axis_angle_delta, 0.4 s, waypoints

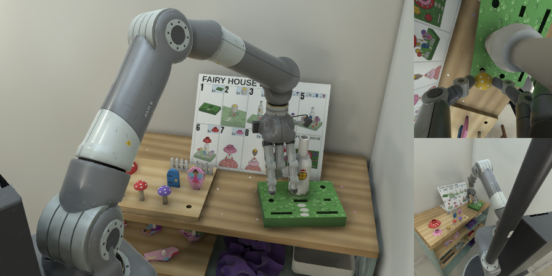R 679 89 104, -2 -3 -100, -54 -84 4, 32, tips 0 -28 176, 30 99 175, 0 27 178, -30 99 175. Camera -173 -591 828, 57 65 -50, 75 -66 0

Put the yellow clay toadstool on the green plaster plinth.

position: 0.0 0.0 -1.0; rotation: 0.29 0.83 -0.48 0.3; gripper: 1.7; thumb: 0.0 1.1 -0.3; index: 0.0 0.0 0.0; middle: 0.0 -1.8 -0.6; ring: 0.0 0.0 0.0
